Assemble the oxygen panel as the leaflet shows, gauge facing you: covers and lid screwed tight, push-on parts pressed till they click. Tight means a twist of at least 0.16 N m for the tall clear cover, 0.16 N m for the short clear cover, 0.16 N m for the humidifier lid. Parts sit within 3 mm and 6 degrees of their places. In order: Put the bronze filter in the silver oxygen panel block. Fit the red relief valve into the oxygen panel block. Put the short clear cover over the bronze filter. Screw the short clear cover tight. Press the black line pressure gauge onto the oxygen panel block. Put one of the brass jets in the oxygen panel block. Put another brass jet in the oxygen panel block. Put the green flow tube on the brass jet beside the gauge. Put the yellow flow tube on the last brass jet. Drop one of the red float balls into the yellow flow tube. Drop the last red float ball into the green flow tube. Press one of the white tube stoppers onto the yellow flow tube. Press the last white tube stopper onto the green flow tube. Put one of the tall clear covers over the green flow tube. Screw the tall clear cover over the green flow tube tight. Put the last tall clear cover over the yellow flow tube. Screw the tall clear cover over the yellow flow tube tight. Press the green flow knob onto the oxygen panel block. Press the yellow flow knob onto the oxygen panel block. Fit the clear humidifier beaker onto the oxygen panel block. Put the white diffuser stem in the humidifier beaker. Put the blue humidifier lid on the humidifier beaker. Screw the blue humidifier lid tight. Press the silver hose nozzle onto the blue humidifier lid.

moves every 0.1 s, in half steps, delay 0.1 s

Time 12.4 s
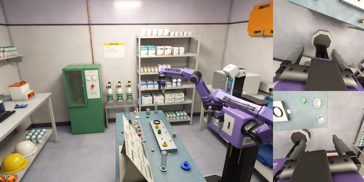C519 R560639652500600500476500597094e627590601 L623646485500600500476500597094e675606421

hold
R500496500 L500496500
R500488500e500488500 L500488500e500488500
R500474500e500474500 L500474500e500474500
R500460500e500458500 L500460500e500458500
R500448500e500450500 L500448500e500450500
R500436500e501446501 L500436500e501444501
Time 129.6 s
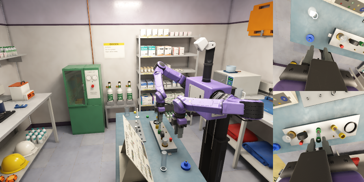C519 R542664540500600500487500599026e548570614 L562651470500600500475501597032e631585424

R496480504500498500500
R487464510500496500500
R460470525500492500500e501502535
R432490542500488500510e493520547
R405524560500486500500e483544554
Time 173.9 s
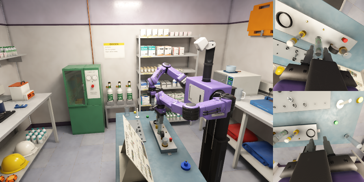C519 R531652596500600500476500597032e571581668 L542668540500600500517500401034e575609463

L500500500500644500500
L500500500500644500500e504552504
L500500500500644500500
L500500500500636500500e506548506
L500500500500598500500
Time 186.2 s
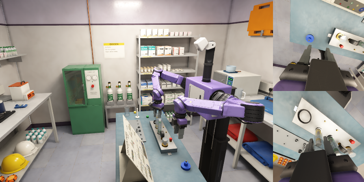C519 R540667561500600500579500439034e547587641 L562651470499600500476500597048e632588423

R500502500500592500500
R500502500500628500500e506468486
R500502500500638500500
R501502499500640500500e509462483
R501502499500642500500
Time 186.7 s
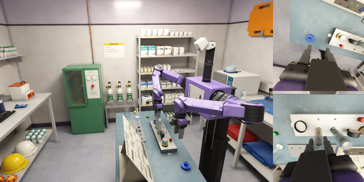C519 R540667561500600500512500401034e548580638 L562651470499600500476500597048e632588423

R501502499500642500500e510458479
R501502499500640500500
R501502499500640500500e513456473
R501502499500640500500
R501500499500640500500e519452468
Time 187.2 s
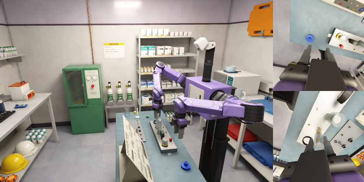C519 R540667561500600500428500431034e550573635 L562651470499600500476500597048e632588423

R501500499500640500500
R500500497500640500500e523450461
R500500497500640500500
R500500497500642500500e530450451
R500500497500642500500
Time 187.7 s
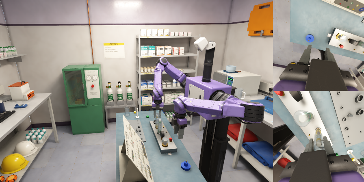C519 R540667561500600500406500535034e556560625 L562651470499600500476500597048e632588423

R500500497500640500500e534452444
R500500497500640500500
R500500497500640500500e539460439
R500500497500640500500
R500500497500640500500
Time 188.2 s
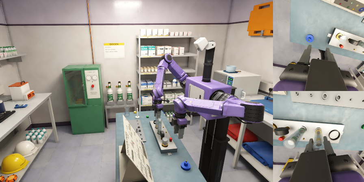C519 R540667561500600500471500596034e562552615 L562651470499600500476500597048e631588423

R501500499500640500500
R501502499500640500500e544476434
R501500499500634500500
R501500499501594501500
R500500497501550501500
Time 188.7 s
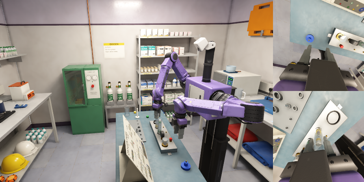C519 R540667561500600499565500576034e571546603 L562651470499600500476500597048e632588423

R501500499501516501500
hold
hold
R500500497501498501511
hold
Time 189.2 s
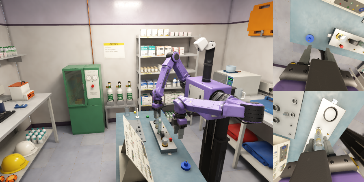C519 R540667561500600499575500566039e573545600 L562651470499600500476500597048e632588423

hold
R500500500
R500500503500492500500
R500500503500454500500
R501500501500408500500e467514544
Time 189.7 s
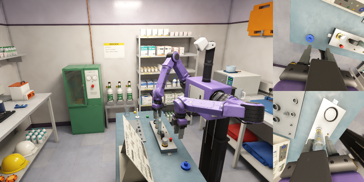C519 R540667561500600500573500568045e574545599 L562651470499600500476500597048e632588423

R500500500500374500500
R499500501501360499500
R499500501500358500500e452532568
R499500501500356500500
R500500500500356500500
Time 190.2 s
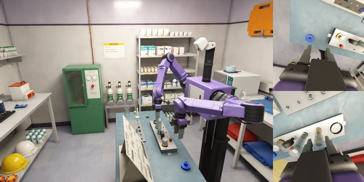C519 R540667561500600500492500600045e566549610 L562651470499600500476500597048e632588423

R500500500500358500500e457548562
R500500500501358501500
R500500500500358500500e462554558
R499500501500356500500
R500500500500356500500e467556549
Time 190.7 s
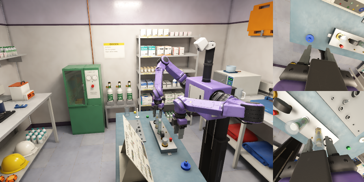C519 R540667561500600500410500543045e557559623 L562651470499600500476500597048e632589423

R500502500500358500500
R500502500501358501500e474556539
R500500500501358501500
R499500501500356500500
R500500500500356500500e483550528
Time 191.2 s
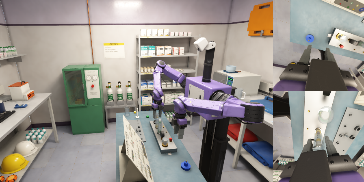C519 R540667561500600500418500443045e551570632 L562651470499600500476500597048e632589423

R500500500500356500500
R500500500500358500500
R500500500500358500500e489546523
R500500500500358500500
R500500500500364500500
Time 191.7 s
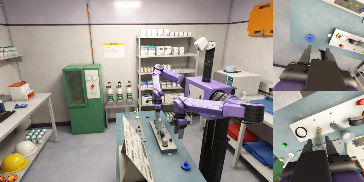C519 R540667561500600500508500400045e548580638 L562651470499600500476500597048e632588423

R500500500500402500500
R500500500
hold
R500500500500498500460
R500500500500500500460
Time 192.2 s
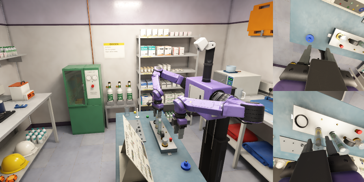C519 R540667561500600500558500418045e547585640 L562651470499600500476500597048e632588423

R500500500500500500463
hold
R500500500500508500500e499504501
R500500500500546500500e501494499
R500500500500592500500
R500500500500626500500e507464484
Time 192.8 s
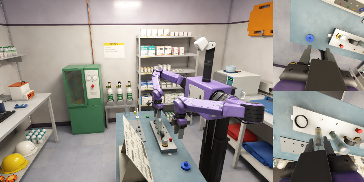C519 R540667561500600500553500415034e547585640 L562651470499600500476500597048e632588423

R500500500500640500500
R501500499500642500500e510458482
R501500499500644500500
R501500499500644500500e514456477
R501500499500644500500
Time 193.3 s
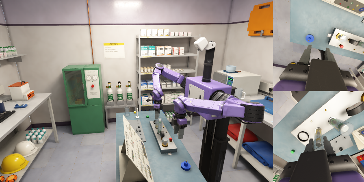C519 R540667561500600500460500408034e549577636 L562651470499600500476500597048e632588423

R500500497499644501500e517452472
R500500497499644501500
R500500497500644500500e521450462
R500500497500644500500
R500500497500644500500e529448455
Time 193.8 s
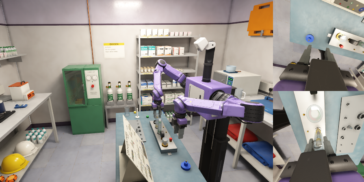C519 R540667561500600500400500500034e554564628 L562651470499600500476500597048e632588423

R500500497500644500500
R499500496500644500500e533450445 L499500499
R499500496501644501500
R499500496500644500500e540456438
R499500499500644500500
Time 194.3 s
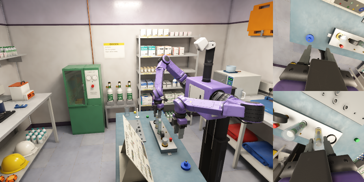C519 R540667561500600500441500581034e559555619 L562651470499600500476500597048e631588423

R499500499500644500500e544464437
R499500499500644500500
R499500499500644500500
R499500499501636501500e543478435
R499500499501596501500
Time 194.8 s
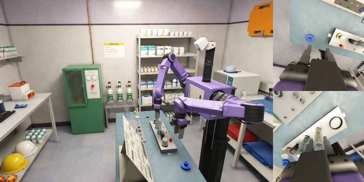C519 R540667561500600500540500592034e568547606 L562651470499600500476500597048e632588423

R499500499501552501500
hold
hold
hold
R500500500501498501511
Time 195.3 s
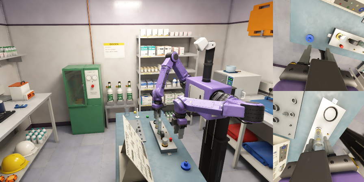C519 R540667561500600499575500566034e572546601 L562651470499600500476500597048e632588423

hold
R500500500
hold
R500500500500492500500
R499500501500454500500
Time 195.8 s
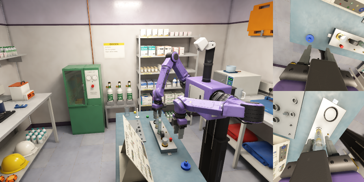C519 R540667561500600500575500567045e572546600 L562651470499600500476500597048e632588423

R499500501500410500500
R499500501500374500500
R500500503500360500500e454528565
R501500501500356500500
R500500500500358500500e453540569
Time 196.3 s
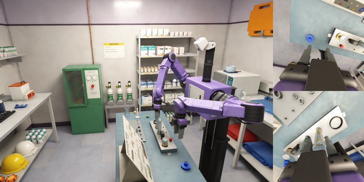C519 R540667561500600500523500597045e567548608 L562651470499600500476500597048e632588423

R500500500501358501500
R500500500501358501500e457548562
R500500500501356501500
R499500501500356500500
R499500501500358500500e467554552
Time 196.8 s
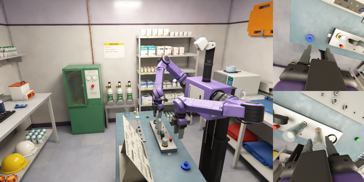C519 R540667561500600500420500560045e556559624 L562651470499600500476500597048e632588423

R499500501500358500500
R500500500500358500500e473556544
R500500500501356501500
R500500500501356501500e477554534
R500500500501356501500
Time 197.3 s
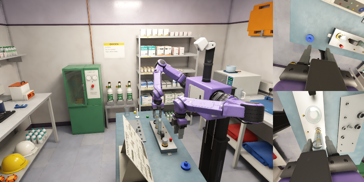C519 R540667561500600500408500461045e551570633 L562651470499600500476500597048e632588423

R500500500500358500500e483552528
R500500500500358500500
R500500500500358500500e489546523
R500500500500356500500
R500500500500356500500e490546521
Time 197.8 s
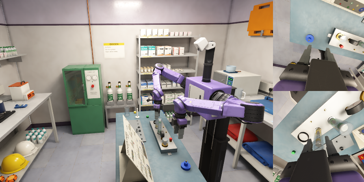C519 R540667561500600500477500403045e548578637 L562651470499600500476500597048e632588423

R500500500500364500500
R500500500500404500500
R500500500500448500500
R500500500
R500500500500496500460
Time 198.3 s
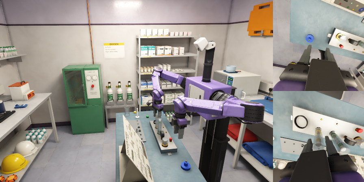C519 R540667561500600500556500417045e547585640 L562651470499600500476500597048e632588423

R500500500500500500460
R500500500500500500460
hold
R500500500500508500500
R500500500500548500500e501492496
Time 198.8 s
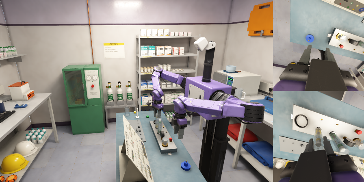C519 R540667561500600500558500418034e547585640 L562651470499600500476500597048e632588423

R500500500500592500500
R500500500500628500500e506468486
R500500500500640500500
R501500499500644500500e510458482
R501500499500644500500
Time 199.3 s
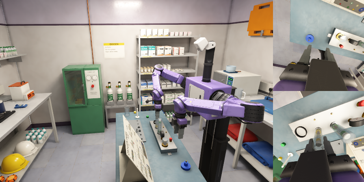C519 R540667561500600500489500401034e548581638 L562651470499600500476500597048e631588423

R501500499500644500500e513456476
R501500499500644500500
R500500497500644500500e516452470
R500500497500644500500
R500500497500644500500e520450463
